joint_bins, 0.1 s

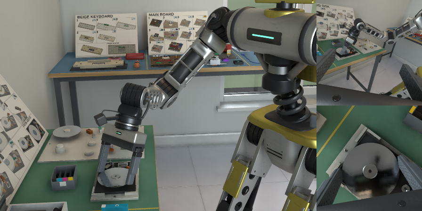R joints 36 20 -42 96 -151 87 23, 520 -98 838, 40 14 -91, 34 -94 0, 94. L joints -27 39 54 121 -41 92 -62, 255 302 1074, 26 -96 -10, -96 -26 -3, 110. Torso joints 408. Base. Camera 845 663 1327, -49 -80 -35, -85 53 -3

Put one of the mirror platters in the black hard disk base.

128 128 128 127 128 127 128 199 128 128 128 128 128 128 128 255 128 128 128 128
